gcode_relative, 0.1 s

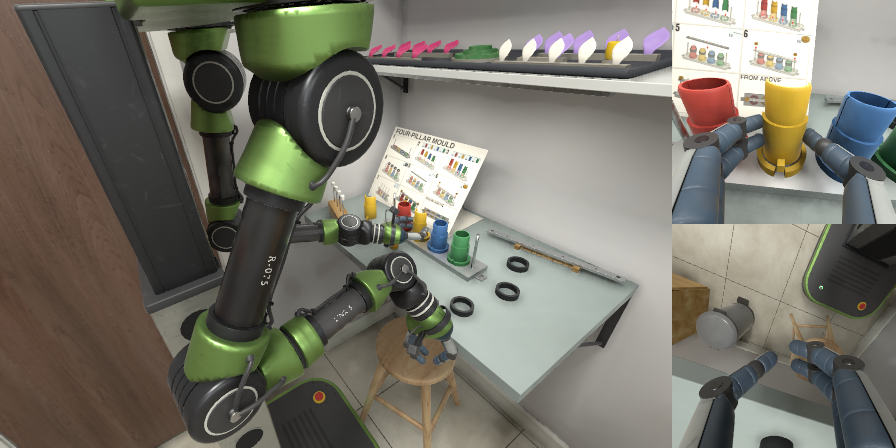R 271 -270 860, 10 -3 -99, -46 89 -7, 13, tips 0 -16 146, 12 14 147, -12 14 147. L 551 61 921, 98 5 -20, 4 -100 -1, 39, tips 0 28 145, 12 -29 147, -12 -28 146. Base. Camera -102 -568 1484, 42 74 -52, 84 -53 -8

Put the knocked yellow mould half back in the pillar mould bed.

T1 G91 G1 X0.0 Y0.0 Z0.0 A0.0 B0.0 C0.0 S12.6
T2 G91 G1 X-0.1 Y0.0 Z-2.0 A0.0 B0.0 C0.0 S24.3
